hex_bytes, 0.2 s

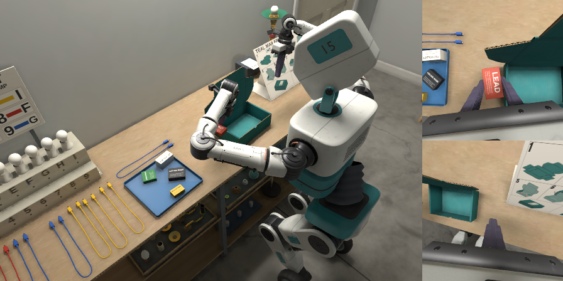R 285 895 1392, -13 98 -12, 70 18 69, 0. L -29 992 1114, -23 96 15, 59 1 80, 48. Base. Camera 1858, -4 69 72, 100 6 0

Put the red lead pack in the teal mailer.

800800800800800800FFB7D6A4B7F47D28048A1B20800800800
